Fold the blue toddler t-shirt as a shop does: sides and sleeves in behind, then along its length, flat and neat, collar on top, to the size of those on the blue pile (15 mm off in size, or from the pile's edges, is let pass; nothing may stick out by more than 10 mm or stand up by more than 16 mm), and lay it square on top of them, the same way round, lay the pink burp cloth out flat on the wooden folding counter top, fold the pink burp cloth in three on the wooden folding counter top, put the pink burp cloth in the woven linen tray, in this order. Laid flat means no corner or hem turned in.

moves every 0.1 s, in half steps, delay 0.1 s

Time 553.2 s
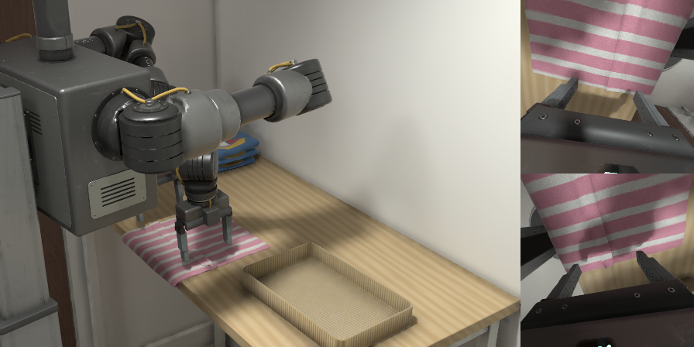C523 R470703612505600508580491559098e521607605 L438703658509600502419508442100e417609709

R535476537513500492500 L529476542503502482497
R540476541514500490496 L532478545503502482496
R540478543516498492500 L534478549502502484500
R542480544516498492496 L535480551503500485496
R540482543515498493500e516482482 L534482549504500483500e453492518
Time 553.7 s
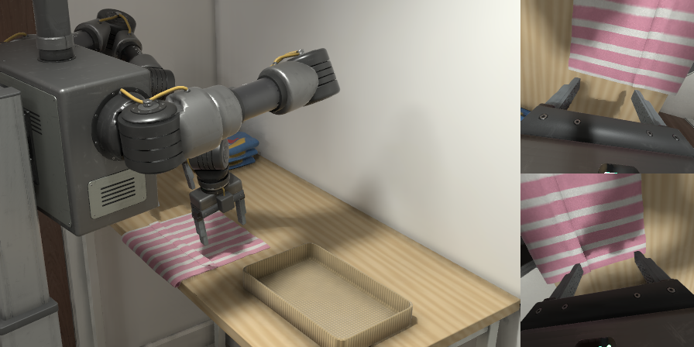C523 R480697622511597521579478558089e524601602 L446697669523597503420521444089e405606716

R537484538515498493496 L533484543503502482496e453494518
R531486532516498492500 L528484537503502482500e455502519
R523488526513500492500 L521486529502500484500e458506514
R514492515509500494500 L511492515e475508507
L504498505501500496500e490502503
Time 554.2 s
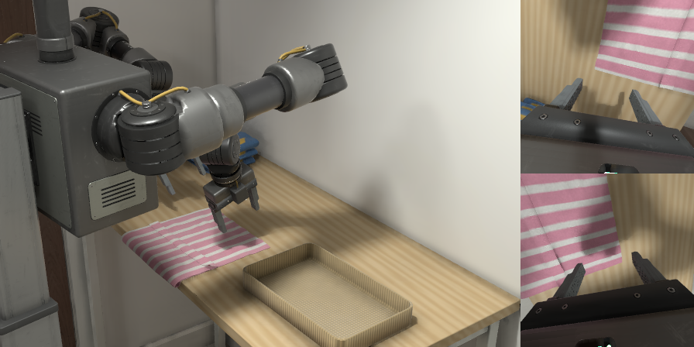C523 R488694631517593532576467555085e527598598 L453694679536593505424533445085e393606720

hold
hold
hold
hold
hold
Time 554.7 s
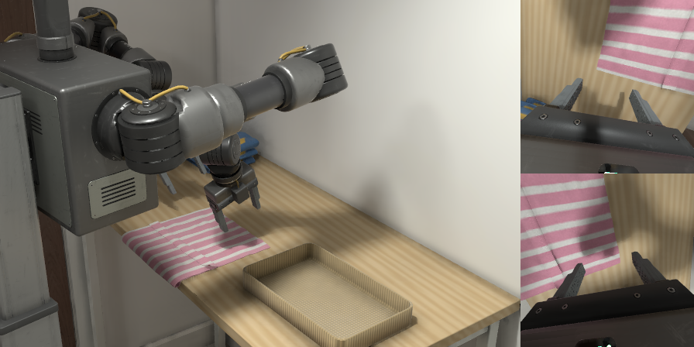C523 R488693631518592534576465555085e527598598 L453693679537593506424534445085e392606720

L500500500 B494500500
B482500500
B469500500
B458500500
B449500500
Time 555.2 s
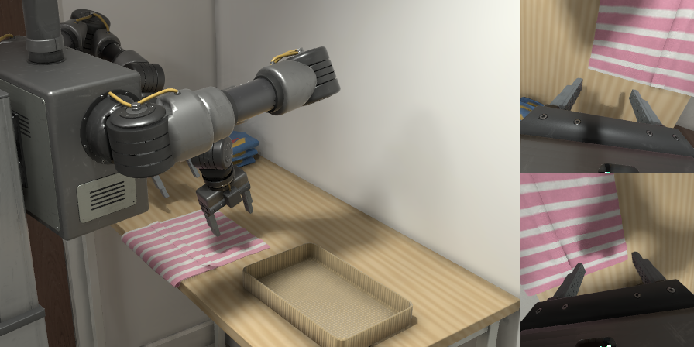C523 R482694625517593533576466555085e522598594 L447694673537593505424534445085e387606716

B442500500
B437500501
B434500501
B435500500
R498498499 B437500500
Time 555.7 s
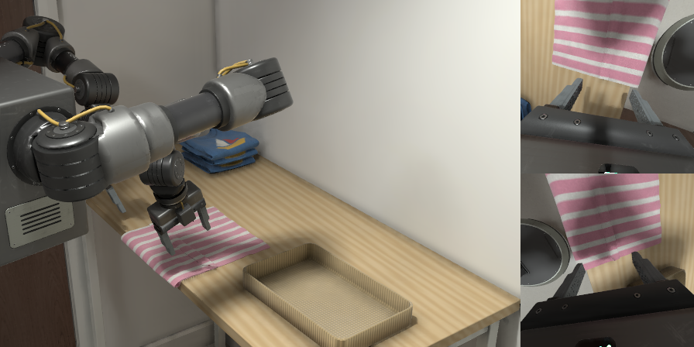C523 R458693603518593534576466555085e500598573 L424694651537593506424534445085e365606694

B443500500
B451500500
B462500500
B473500501
B486500501
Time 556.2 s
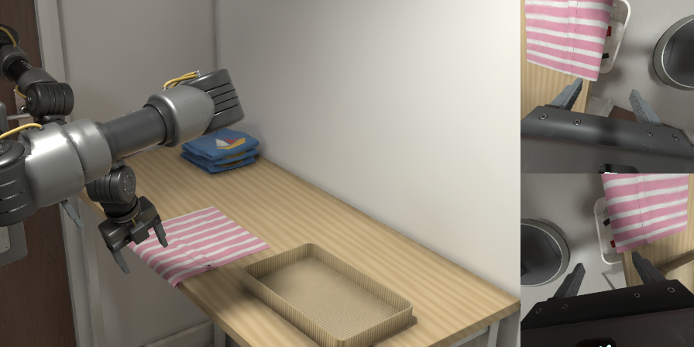C523 R439693584518592534576465555085e480598553 L404693632538592506424534445085e345606675

hold
hold
hold
hold
hold
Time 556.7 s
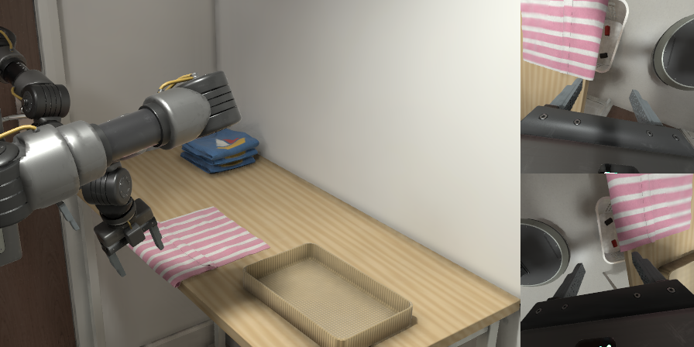C523 R438694583518593533576466555085e477598551 L403694631537593506424534445085e342606672

R503504502503500495500 L503504502503500495500
R510512507509500491497 L509512509507500490497
R512518511510498490500 L512518511510500490500
R512520511510498490500 L514520512511500488500
R515524510511498488500 L515524510511498488500
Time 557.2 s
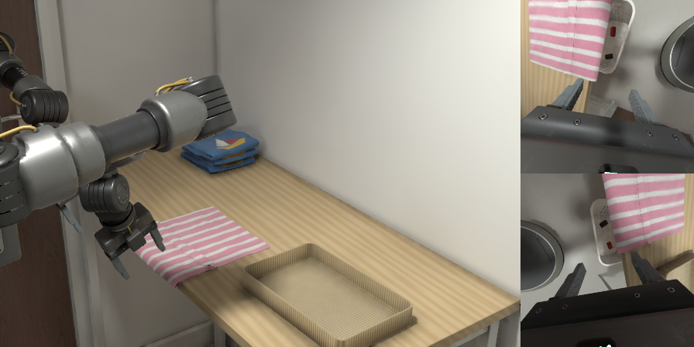C523 R440696585522590538574459554082e476600553 L405696633543590510426541447082e341609672

R516526512513498489500 L514526512509498487500
R518528513511498488500 L516528512508500489500
R518530513510500490500 L518530516508500489500
R520530514510500490500 L520528514511500488497
R520528514510498490497 L518528516511500488500
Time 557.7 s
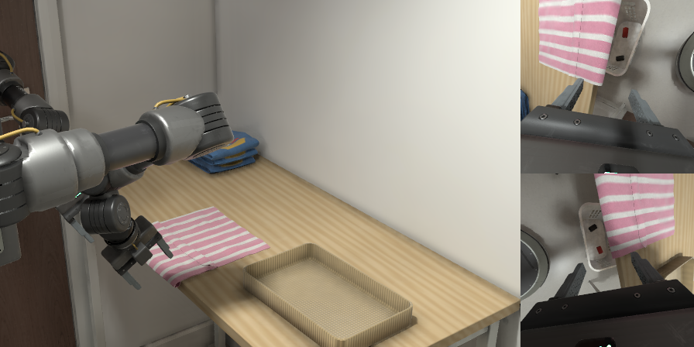C523 R444703588530583547569447550082e474609555 L409703636551584518431552450082e338619672

R520528514511498488500 L520528514509500487500
R520526514513498489500 L518526516509500487500
R520526514511500491500 L518524516509498487500e476538495
R520522514510500490500 L520520514509500487500e479532495
R520516514510498490500 L521516512509500487500e479532495
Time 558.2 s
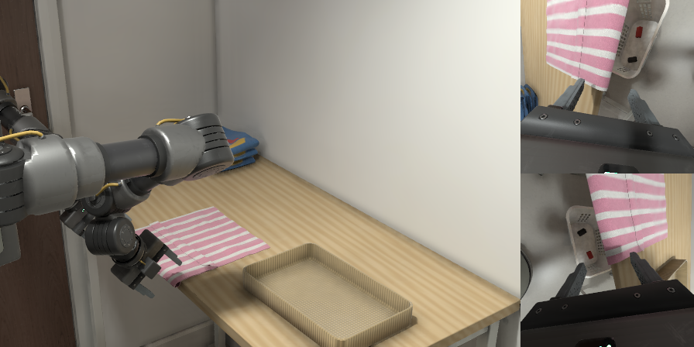C523 R449710592537575554563437545079e474618554 L414710640559576525437563455079e333631671

R517512514510498490500e506526487 L520512514508500489500e482532494
R518510513e515518479 L517508514506500492500
R516510512504500498497e520508475 L518506513502500497497
R519508511503500500497e523498475 L520506514
R521506512500500500497e521494478 L522504513
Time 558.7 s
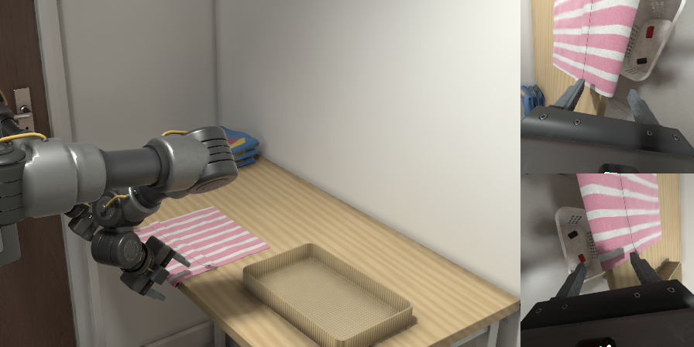C523 R454713595541570559558430542076e476623550 L419713644564571529441569458076e330636670

R520504514e518492481 L520504514
R515502513e517494483 L516504512
R513502509e516496484 L513504509
R511502508502498501500e513494485 L513504506
Re510496490
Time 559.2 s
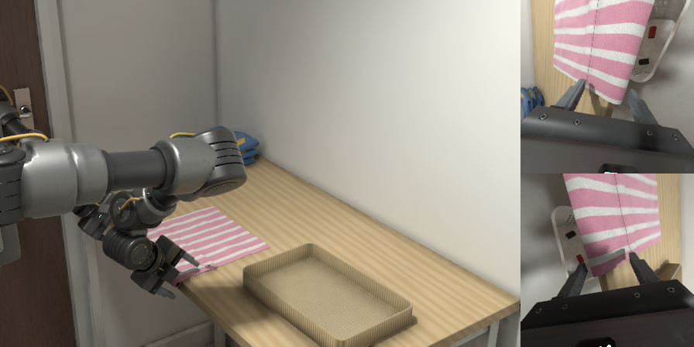C523 R458714598541570559558431542076e481623545 L423714647564571529441569458076e333636669

hold
hold
L499500502
hold
R500498500500500500491 L500498500500500500491
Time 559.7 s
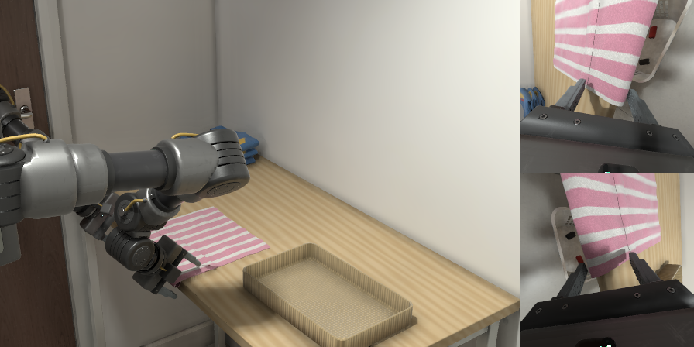C523 R459715599540570559558431542076e482622544 L424715647564571529442569458076e334636669

R498494499e504508491 L498492499
R497488498500500500482e506510487 L497488498500500500487
R496486495 L495486497
R497486498500500500471 L495488497500500500490
R495490497 L495488497
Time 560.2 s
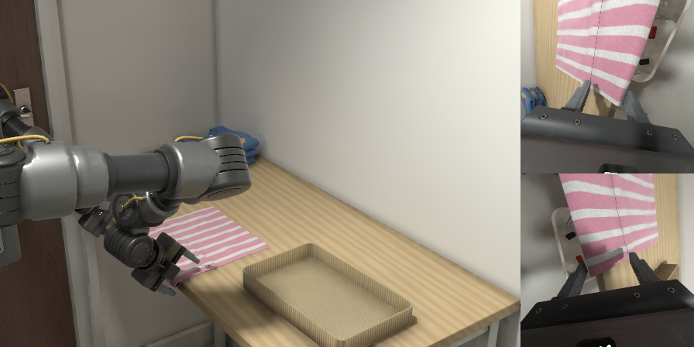C523 R458712598540570559558431542076e483623542 L423712647564571529441569458051e333635670

R493492495500500500465 L493490495500500500488
R493492495 L493492495
R493492495500500500484 L495494494500500500490
R493496495 L496494495
R497496498500502500490 L495494497500500500491
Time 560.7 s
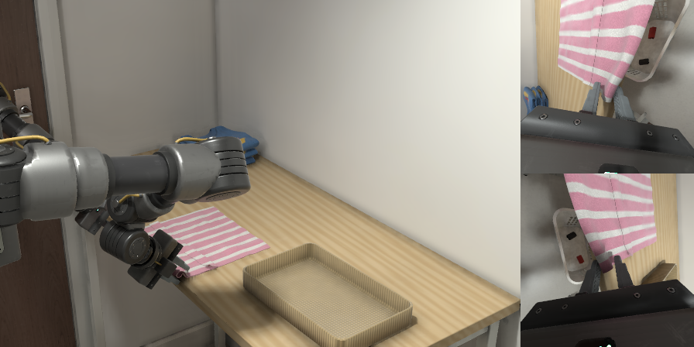C523 R457710597540570559558431542026e483624542 L422710646564571529442569458025e332634670

R497498498
R497500498500500500492 L497500498500500500492
R497502498 L497500498
R498502496500500500495 L497502498500500500495
R498502499500500500495 L498502499500500500495
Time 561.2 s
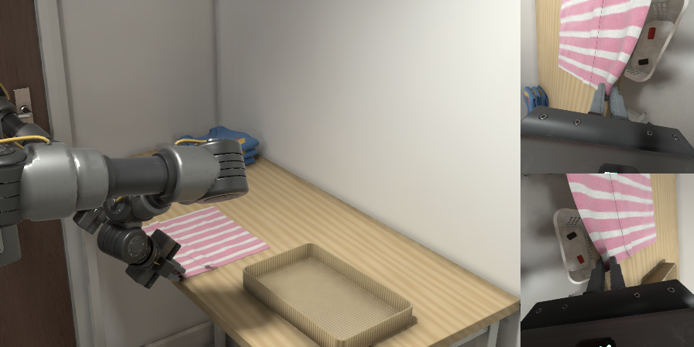C523 R456710597540570559559431542003e482625543 L421710645564571529442569458005e332634670

R498502499 L498502499
hold
hold
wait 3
R502492501497500505500 L503494500497500505500
R503486502493500510500 L503486502493500510500
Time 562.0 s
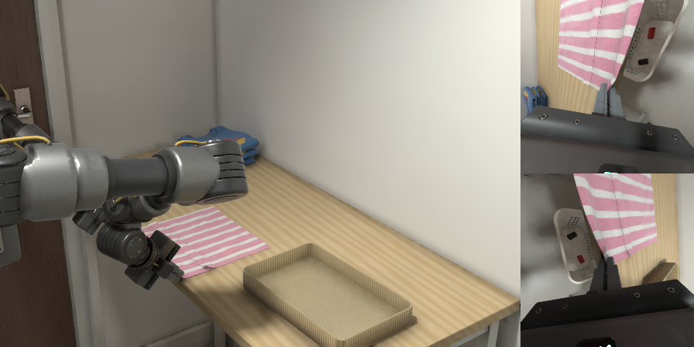C523 R456710596540570559559431542003e482626543 L421710645564571529442569458003e331634670

R505478503491500513500 L505478503491500513500
R505476503490500515500 L505476503490500515500
R508470506490500515500 L508472506491500516500
R510466507490500515500 L509468509491500516500
R509466504490500515500e516452484 L508466506490500515500
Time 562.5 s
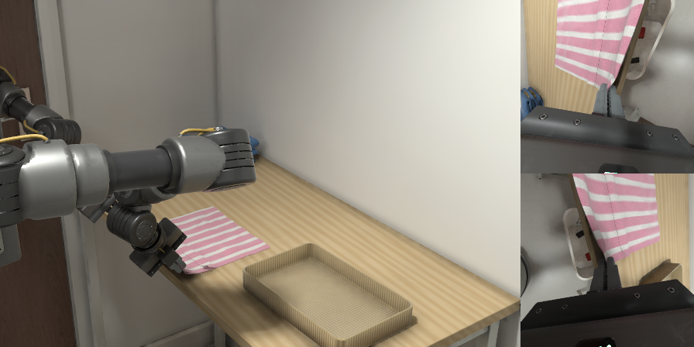C523 R457705597533578553566441547003e486618539 L422705646556579523435560453003e338626671

R509466504490500515500 L507466507490498515500
R510464507490500515500 L509466509488500516500
R511464508490500515500 L511466508488500516500
R513464509488500516500 L514462508490500517500
R515462510488500516500 L514460508490500517500
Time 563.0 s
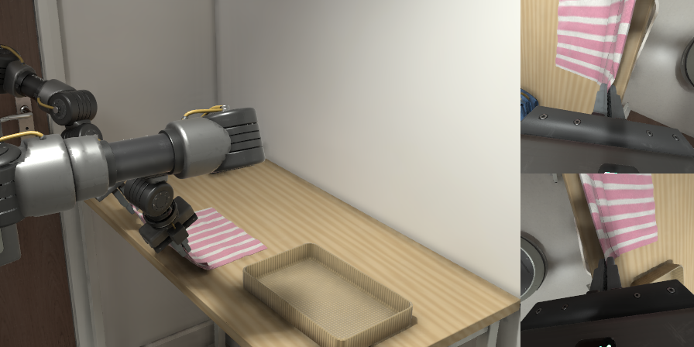C523 R459696599522586546572454552003e489607535 L424696648545588515428546448003e344615671

R516460509488500516500 L516458509488500516500
R513458509488500516500 L515458510488500516500
R510456510488500516500 L511458508488500516500
R510458507488500516500 L509458509488500516500
R510456507490500515500 L508456506490500515500
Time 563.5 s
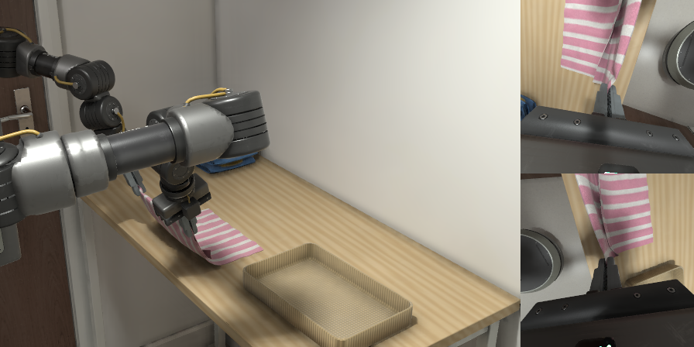C523 R463686601509593536578471556003e491599531 L428686650532595506422530444003e351605669

R508456506492500511500e498464496 L509454504492500511500e522458486
R507454505493500510500 L508454503492500511500
R505454503492500511500 L505454503492500511500e520454485
R503460502492500511500 L503460502492500511500e519452484
R503470502493500510500 L503468502495500511500e519460484
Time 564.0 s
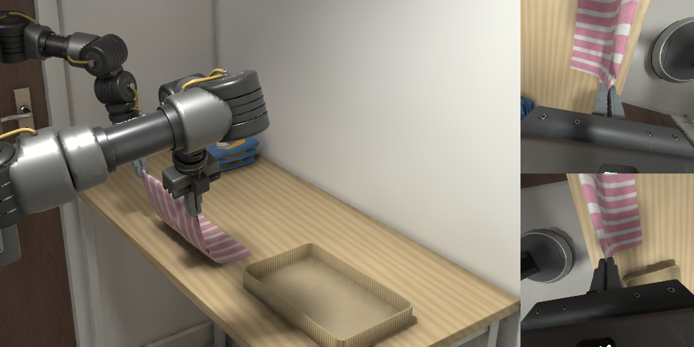C523 R465674603499596529580484557003e491590530 L430674652521598498420516442003e357595666

R502482501 L503482502
hold
hold
L497500500
hold
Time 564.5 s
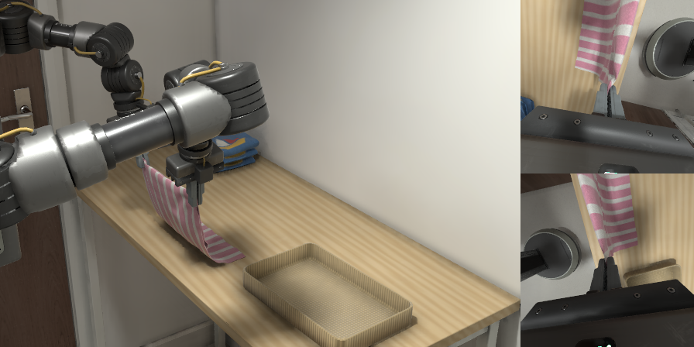C523 R465670603494596526581489558003e490588530 L430670652517599495419511442003e360590664

hold
hold
hold
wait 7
R495500497499500502500 L493500495497500500500
R489502492 L487502491e490490503
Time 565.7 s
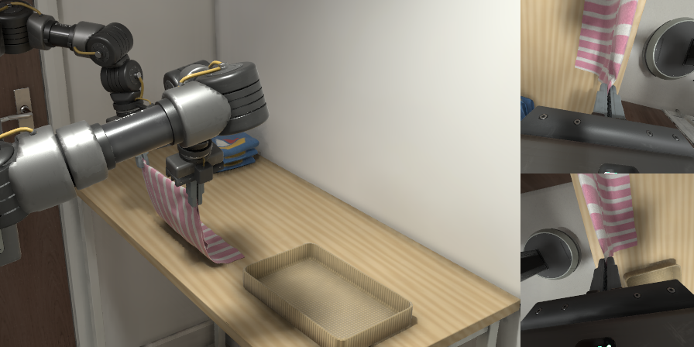C523 R465670603494596526581489558003e490588530 L430670652517598495419511442003e359590664

R484504488 L478504487499500502500e485482504
R482504487499498502500 L476502483e488486504
R482504487 L476504483499500502500e487494505
R484506488499500502500 L480506486e488504506
R487512491 L486512492498500503500e495508504
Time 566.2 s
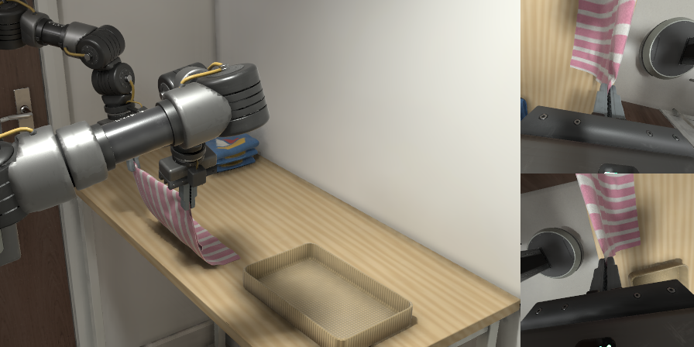C523 R461671600493597525581491558003e490588529 L425671648516599494419509442003e356588665

R487516494498500503500 L490516493
R490522493 L493522493498500503500
R492524494498500503500 L493526493498500503500
R493526495498500503500 L495526497
R495524497498500503500 L497522498498500503500
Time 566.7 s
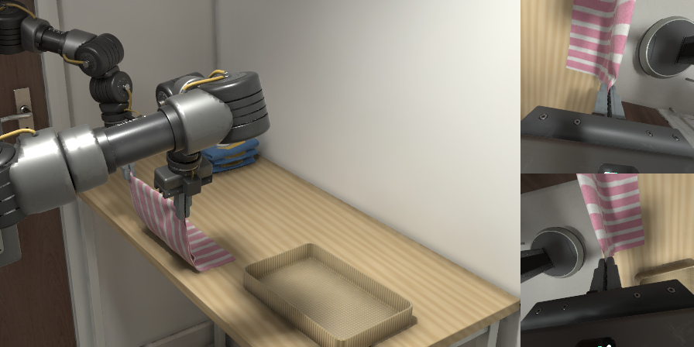C523 R459676599491597524581493558003e491592530 L422676647513599492419506442003e356591665

R502518501498500503500 L502518504498500503500
R508514506498500503500 L510514507498500503500
R515512510498500503500 L518512513498500503500
R520510514497500505500 L524510517497500505500
R524510517 L528510520
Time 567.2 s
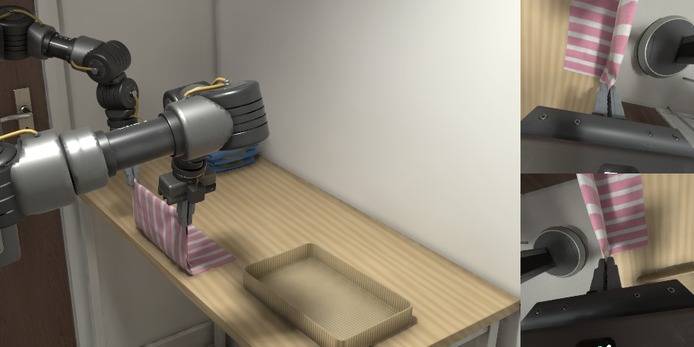C523 R460681600488597521581497558003e491595531 L425681648510599490419503442003e359594665

R527510517498500503500 L528512520498500503500
R527514517 L526514518
R524516517 L526514518
R524518517 L526516518
R524518517 L524518517
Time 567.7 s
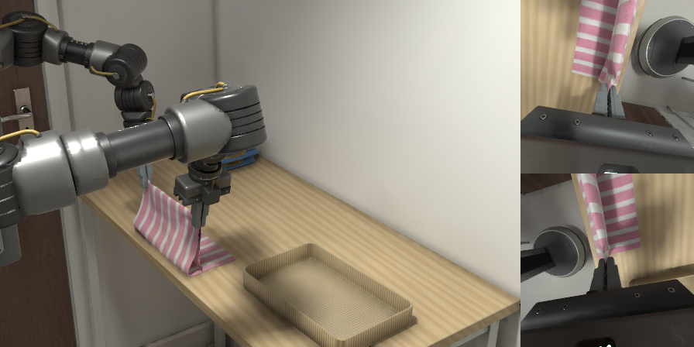C523 R467684604486597520581500559003e490598533 L432684653508599489419500442003e367596661

R523516516 L523518516
R520514514 L518514513
R511508508 L510508507
hold
hold
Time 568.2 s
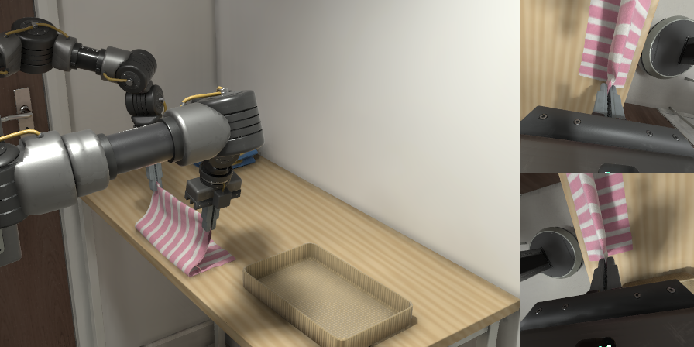C523 R472688608486597520581500559003e488600536 L436688657508599489419500442003e372599657

L500498500
hold
R498494499e500488500 L500494500
R497484498501500498500 L497484498501500498500
R493470495502500497500 L493472495502500497500
